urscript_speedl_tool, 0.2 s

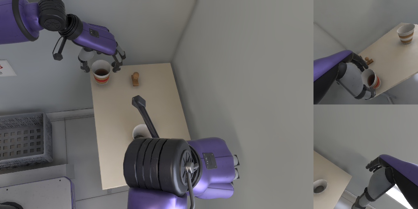R 214 649 122, 0 100 0, 98 0 20, 168, tips 26 -19 216, 37 182 218, 7 183 219, -22 184 213, -49 181 180. L -79 918 604, 0 100 0, -97 0 -24, 98, tips 27 -18 218, 41 -142 220, 11 -143 220, -17 -70 115, -37 -68 104. Camera 1776, 17 89 42, 98 -19 0

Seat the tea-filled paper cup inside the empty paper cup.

speedl(in_tool([0.000, 0.000, 0.000, 0.00, 0.00, 0.00]), a=5) # right
rq_move(0) # right
set_thumb([0.000, 0.000, 0.000]) # right
set_index([0.000, 0.000, 0.000]) # right
set_middle([0.000, 0.000, 0.000]) # right
set_ring([0.000, 0.000, 0.000]) # right
set_little([0.000, 0.000, 0.000]) # right
speedl(in_tool([-0.001, -0.002, 0.012, 0.00, 0.00, 0.00]), a=5) # left
rq_move(118) # left
set_thumb([0.000, -0.009, 0.000]) # left
set_index([0.000, 0.014, 0.000]) # left
set_middle([0.000, 0.019, 0.000]) # left
set_ring([0.000, 0.000, 0.000]) # left
set_little([0.000, 0.000, 0.000]) # left
